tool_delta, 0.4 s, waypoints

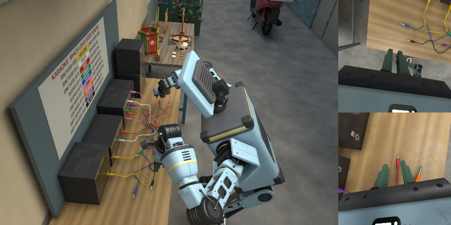R -26 1076 1627, -16 79 59, 96 1 26, 30. L -19 876 765, -23 97 2, 9 0 100, 12. Base. Camera 1934, 2 60 80, 100 -4 0

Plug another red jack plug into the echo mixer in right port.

R483504558499501503500 L500500500
